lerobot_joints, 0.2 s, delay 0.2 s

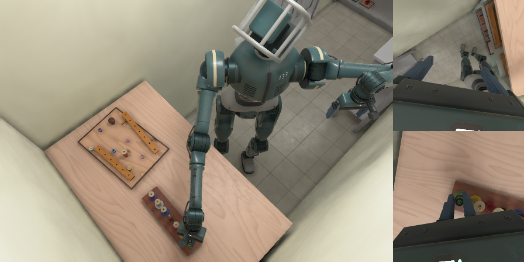R joints 63 12 -15 26 12 -67 -162, 704 -344 106, 36 -14 -92, -35 -94 0, 19. L joints 127 68 -83 123 -54 115 -117, 289 279 455, 0 0 -100, 0 -100 0, 110. Torso joints 508. Base. Camera 828 -302 1421, -45 0 -89, 3 100 -1
{"right_j1.pos": 63.3, "right_j2.pos": 11.8, "right_j3.pos": -15.0, "right_j4.pos": 26.4, "right_j5.pos": 11.8, "right_j6.pos": -66.9, "right_j7.pos": -162.1, "right_grip.pos": 17, "left_j1.pos": 126.7, "left_j2.pos": 68.4, "left_j3.pos": -83.2, "left_j4.pos": 122.5, "left_j5.pos": -53.9, "left_j6.pos": 115.3, "left_j7.pos": -116.6, "left_grip.pos": 100, "t1.pos": 507.7, "forward.pos": 0.0, "left.pos": 0.0, "turn_left.pos": 0.0}

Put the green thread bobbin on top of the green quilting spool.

{"right_j1.pos": 63.4, "right_j2.pos": 11.7, "right_j3.pos": -15.0, "right_j4.pos": 25.3, "right_j5.pos": 11.8, "right_j6.pos": -66.0, "right_j7.pos": -162.2, "right_grip.pos": 15, "left_j1.pos": 126.7, "left_j2.pos": 68.4, "left_j3.pos": -83.2, "left_j4.pos": 122.5, "left_j5.pos": -53.9, "left_j6.pos": 115.3, "left_j7.pos": -116.6, "left_grip.pos": 100, "t1.pos": 507.7, "forward.pos": 0.0, "left.pos": 0.0, "turn_left.pos": 0.0}
